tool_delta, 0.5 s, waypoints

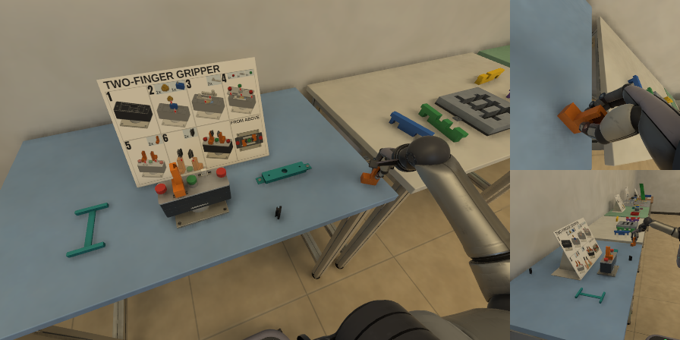R 352 492 420, 0 100 0, 20 0 98, 10, tips 13 28 104, 19 50 105, 6 50 105, -8 34 50. Base. Head -20 49. Camera 539, 0 75 66, 100 0 0

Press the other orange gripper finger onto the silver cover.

R545484463500499511490t501518493i499491497m499491496r500500498 B500500500
